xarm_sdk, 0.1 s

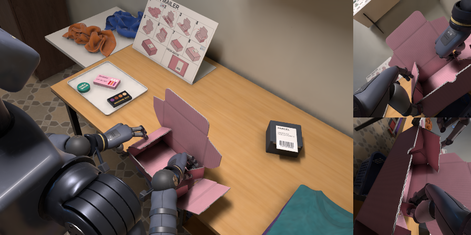R 471 -168 823, 51 -41 -75, 63 77 1, 0, tips 15 38 124, 22 50 124, 4 49 124, -12 49 120, -28 49 109. L 430 34 871, 48 -13 -87, -82 27 -50, 73, tips 15 -3 124, 23 -92 125, 6 -91 125, -10 -40 66, -22 -39 60. Base. Camera -72 -449 1752, 58 37 -73, 57 -82 4
right.set_servo_cartesian([471.1, -168.1, 823.2, 179.5, 41.0, 140.4])
right.set_gripper_position(0)
right.move_thumb(15.4, 37.7, 123.8)
right.move_index(21.7, 50.3, 124.4)
right.move_middle(4.4, 49.0, 124.3)
right.move_ring(-12.3, 49.5, 120.4)
right.move_little(-28.1, 49.1, 109.3)
left.set_servo_cartesian([429.7, 34.2, 870.5, -150.0, 1.2, -107.6])
left.set_gripper_position(650)
left.move_thumb(14.8, -2.6, 123.7)
left.move_index(22.8, -91.5, 125.1)
left.move_middle(6.4, -90.6, 125.1)
left.move_ring(-9.8, -40.0, 66.2)
left.move_little(-21.5, -39.1, 59.9)
base.move(0.0, 0.0, 0.0)

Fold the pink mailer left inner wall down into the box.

right.set_servo_cartesian([470.0, -169.0, 813.4, 180.0, 40.1, 140.6])
right.move_thumb(23.7, 64.8, 111.7)
right.move_index(20.2, 40.4, 120.2)
right.move_middle(5.3, 33.9, 115.1)
right.move_ring(-12.5, 48.8, 119.5)
right.move_little(-28.0, 49.1, 109.3)
left.set_servo_cartesian([430.9, 25.9, 863.6, -157.2, 3.6, -114.4])
left.set_gripper_position(634)
left.move_thumb(15.8, -4.4, 123.8)
left.move_index(25.2, -91.3, 125.3)
left.move_middle(6.3, -90.0, 125.3)
left.move_ring(-9.8, -40.0, 66.8)
left.move_little(-21.3, -39.8, 59.4)
base.move(-0.1, 0.0, 0.0)
